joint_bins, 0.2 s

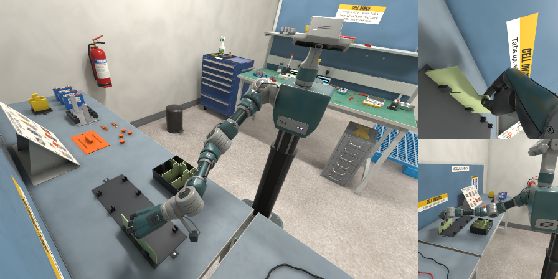R joints 57 11 -44 45 -18 -66 34, 778 -245 87, 9 -64 -76, 97 -14 22, 0, tips 15 39 124, 17 50 125, 6 44 72, -10 41 64, -21 39 58. Torso joints 766. Base. Camera 962 123 720, -70 -44 -56, -58 81 8

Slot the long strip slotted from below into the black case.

128 128 128 129 128 127 128 2 129 130 127 129 127 127 128 128 126 128 128 126 128 129 127 128 128 128 128
